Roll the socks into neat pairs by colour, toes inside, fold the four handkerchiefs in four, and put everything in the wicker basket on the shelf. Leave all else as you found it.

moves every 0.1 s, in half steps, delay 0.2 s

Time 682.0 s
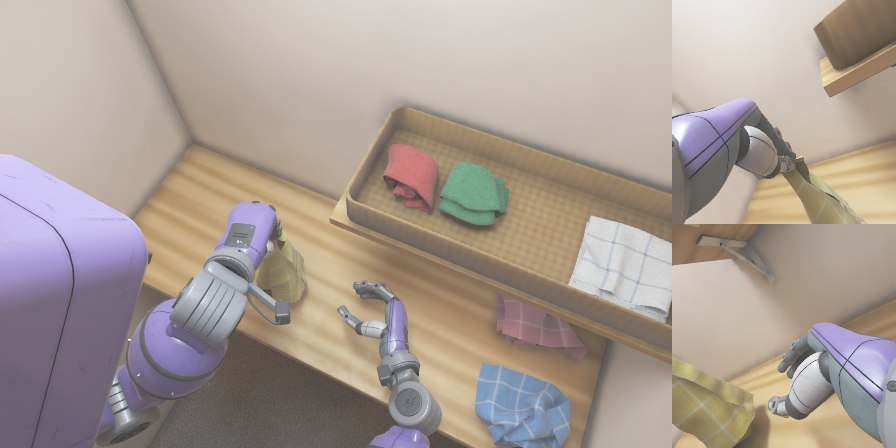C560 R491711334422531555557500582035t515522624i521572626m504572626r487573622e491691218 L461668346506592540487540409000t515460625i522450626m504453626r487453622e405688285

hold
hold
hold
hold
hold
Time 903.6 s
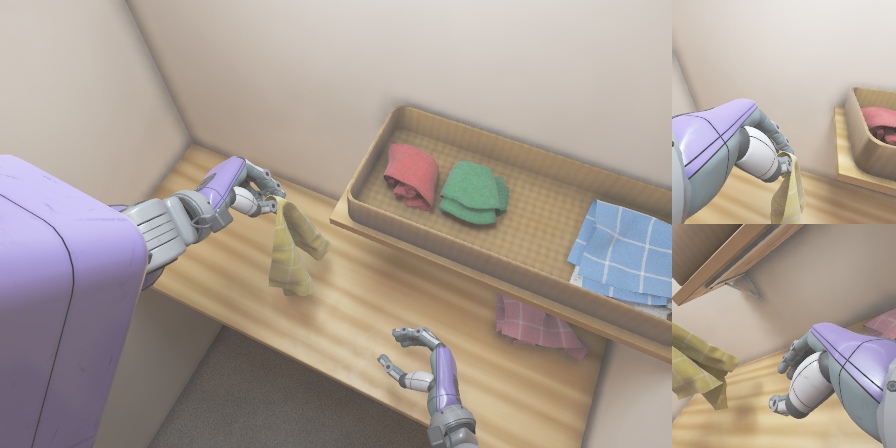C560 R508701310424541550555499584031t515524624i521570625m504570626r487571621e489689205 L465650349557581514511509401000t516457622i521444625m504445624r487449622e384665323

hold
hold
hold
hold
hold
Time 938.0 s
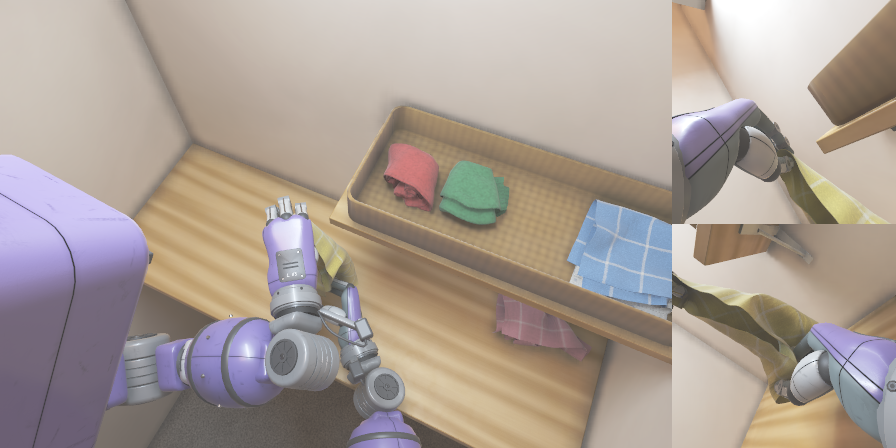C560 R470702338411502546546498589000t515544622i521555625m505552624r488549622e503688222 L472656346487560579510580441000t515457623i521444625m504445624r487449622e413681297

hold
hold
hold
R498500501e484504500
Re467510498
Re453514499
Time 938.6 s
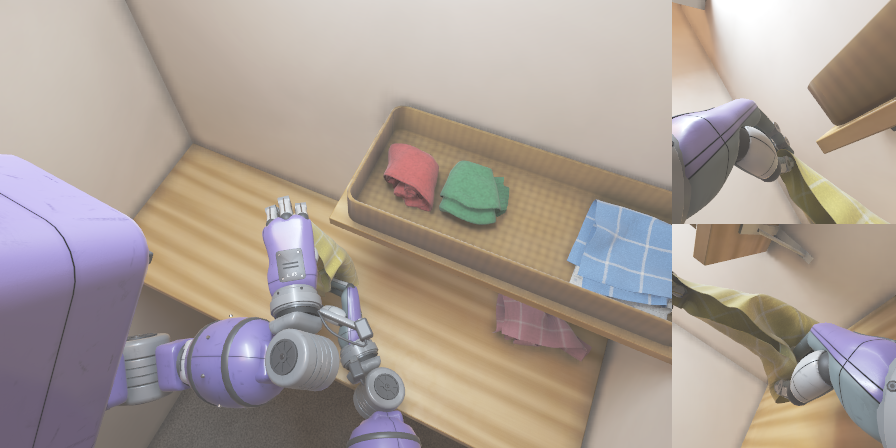C560 R470702338411502546546498589000t515544622i521555625m505552624r488549622e502688222 L472656346487560579510580441000t515457623i521444625m504445624r487449622e413681297

Re452516500
Re446514503
Re455510505
hold
hold
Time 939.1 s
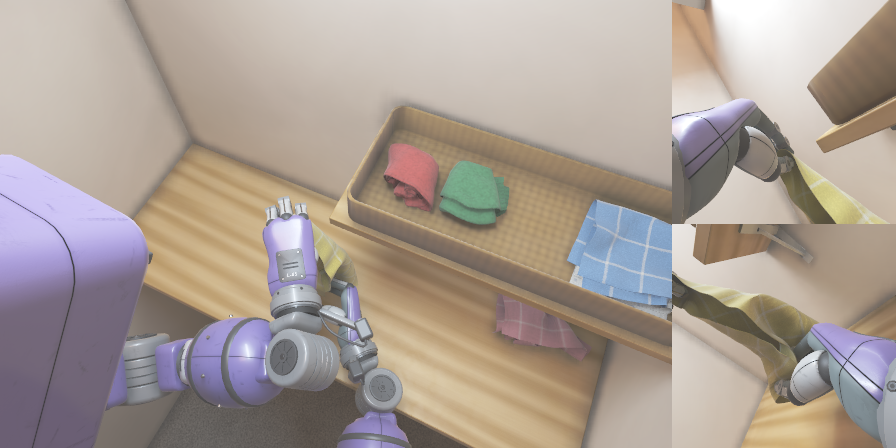C560 R470702338411502546546498589000t515544622i521555625m505552624r488549622e490691222 L472656346487560579510580441000t515457623i521444625m504445624r487449622e413680297

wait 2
R500500500
hold
R503498498499498498500 L496500500499500494500
R506496494496496493500 L491500500497502483500
R508494493493494488500 L485500502495504475500
R509494492492494486500 L483500503493504472500
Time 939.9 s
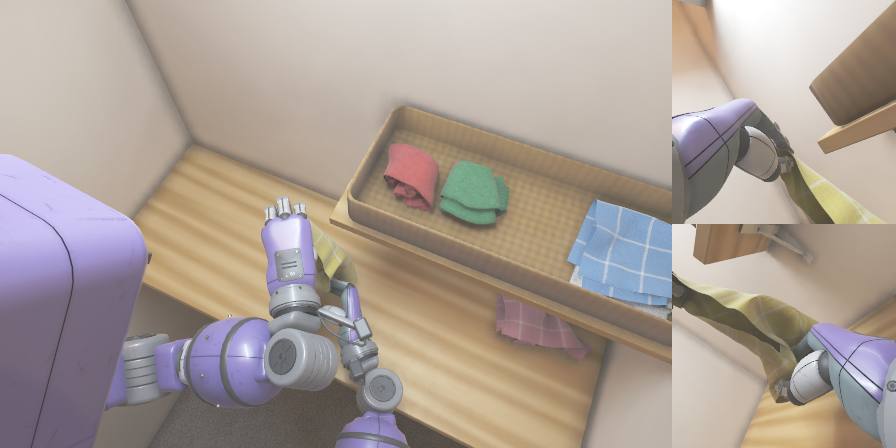C560 R470702338411503545545498589000t515544622i521555625m505552624r488549622e489691222 L472656346489561579512579440000t515457623i521444625m504445624r487449622e413681297

R510492494492494486500 L481500504495502471500
R510492494492492486500 L481500504494502469500
R510490494492492486500 L483502503496504468500
R512490493491492484500 L480502502495504466500e475512491
R511490491496494484500 L480504502495504466500e473512492
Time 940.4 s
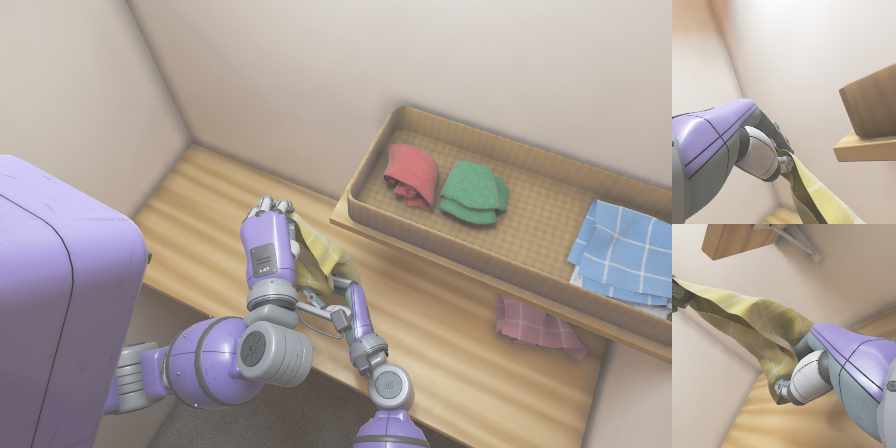C560 R473701335410519538539499592000t515544622i521555625m505552624r488549622e502688221 L468656346510565575532570435000t515457623i521444625m504445624r487449622e407684293

R511490491504496482500 L480504502494504464500e473512488
R508490491508496482500 L480504502494504464500e472512483
R509488492508496482500 L478504501493504463500e470512483
R511488491507498480500 L479506503493504463500e469512481
R509486492509498479500 L480508502493504463500e465512478
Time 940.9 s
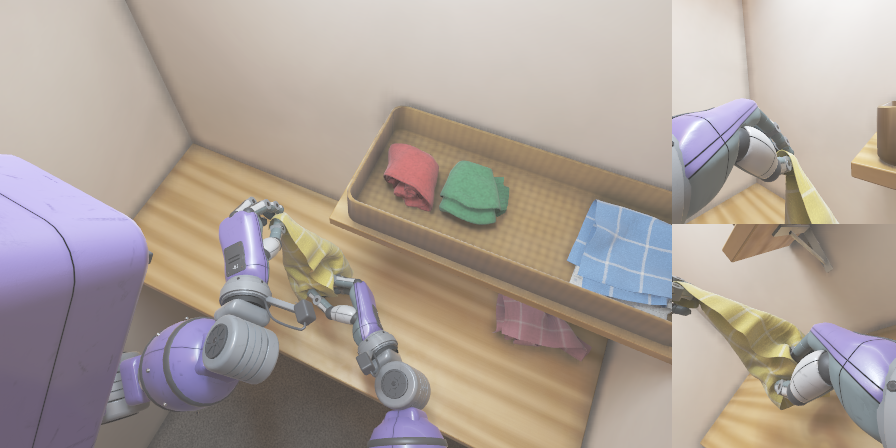C560 R476699333412532535535492593000t515544622i521555625m505552624r488549622e509685219 L464657347533563571549553430000t515457623i521444625m504445624r487449622e400687290

R508488491509498479500 L480508502493504463500e464510477
R508488491509496479500 L480508502494504460500e459508484
R508486491509496479500 L480510502494504460500e448502502
R509484492509498479500 L479510500494504460500e445500501
R508486493509498483500 L482508501492504465500
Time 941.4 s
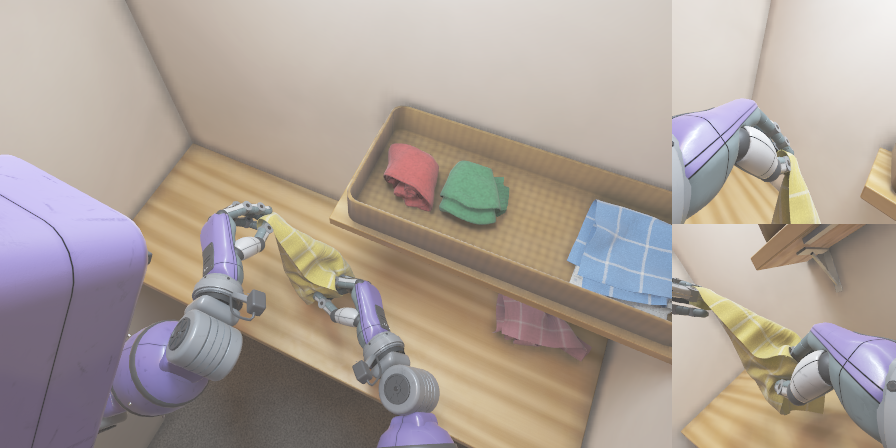C560 R479696331419546536529478593000t515544622i521555625m505552624r488549622e514682217 L459659347556551565560529426000t515457622i521444625m504445624r487449622e389689286

R506490494507498487500 L487508501493504472500e473506472
R504492495505498488500 L490506499497502479500e482508469
R505492497505498488500 L491506500496502481500
R506490494507498487500 L489508501493502476500
R506486494507498484500 L487508501486502471500
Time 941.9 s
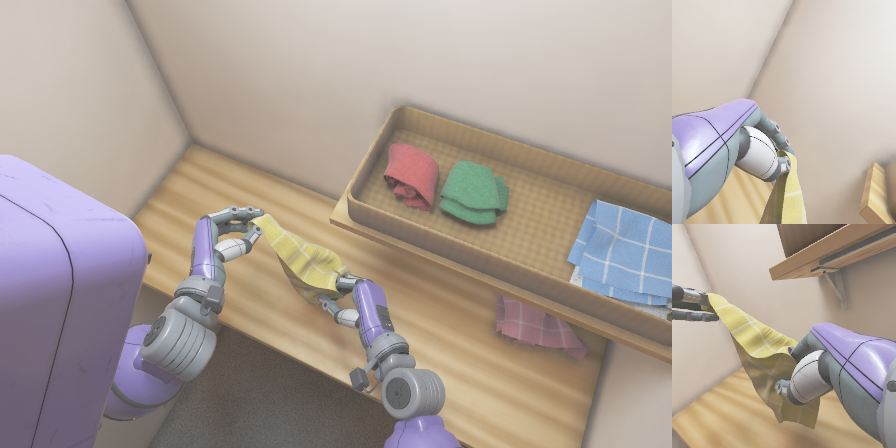C560 R480694330424553538525470592000t515544622i521555625m505552624r488549622e516681215 L457660347568540562563512423000t515457622i521444625m504445624r487449622e382690282

R503490494506498485500 L486508499487502477500
R503494496
R502500499501500497500
L501500502500500500500
hold
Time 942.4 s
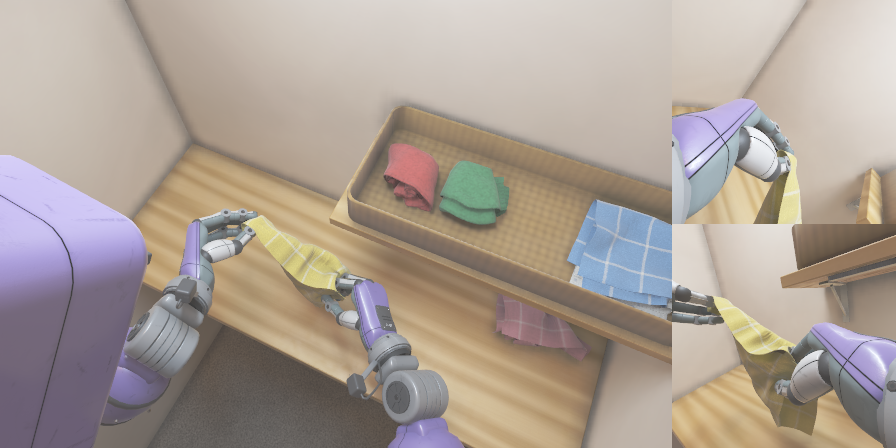C560 R481692329429559539520464591000t515544622i521555625m505552624r488549622e518679214 L454662347575532558562495422000t515457622i521444625m504445624r487449622e378691278

hold
hold
hold
hold
hold
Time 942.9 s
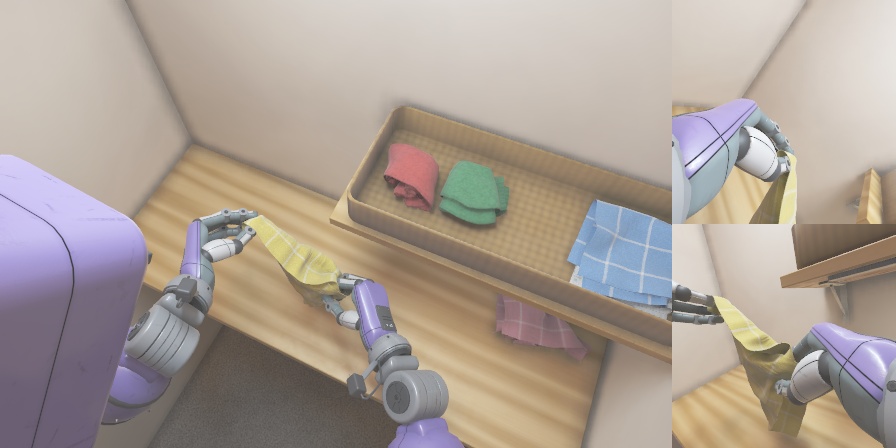C560 R482692329429559540521464591000t515544622i521555625m505552624r488549622e518679214 L454662347575532558562495422000t515457622i521444625m504445624r487449622e378691278

hold
hold
hold
hold
hold
